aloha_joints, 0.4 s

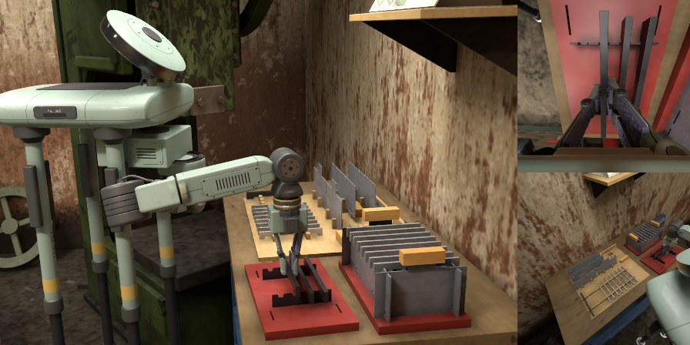R joints 95 102 -74 117 -72 99 -86, 565 -232 83, 0 0 -100, 93 36 0, 10. Torso joints 612. Base. Camera 775 -1408 630, -22 94 -26, 98 22 -3
[1.657, 1.773, -1.286, 2.041, -1.258, 1.722, -1.507, 0.08, 0.612, 0.000, 0.000, 0.000]

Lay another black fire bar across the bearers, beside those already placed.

[1.656, 1.770, -1.297, 2.053, -1.272, 1.715, -1.498, 0.00, 0.612, 0.000, 0.000, 0.000]
